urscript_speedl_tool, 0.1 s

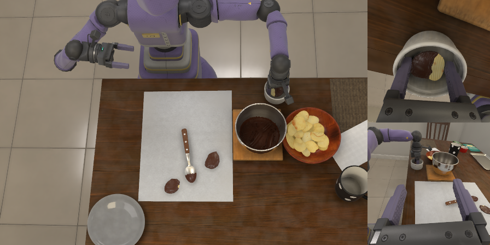R -305 1474 816, 99 7 -15, -13 -26 -96, 68. L 197 1729 797, 2 100 -7, -99 1 -16, 48. Camera 1762, -8 93 37, 100 8 0

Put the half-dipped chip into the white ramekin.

speedl(in_tool([0.000, 0.000, 0.000, 0.00, 0.00, 0.00]), a=5) # right
rq_move(0) # right
speedl(in_tool([0.000, -0.001, 0.011, 0.00, 0.00, 0.00]), a=5) # left
rq_move(75) # left
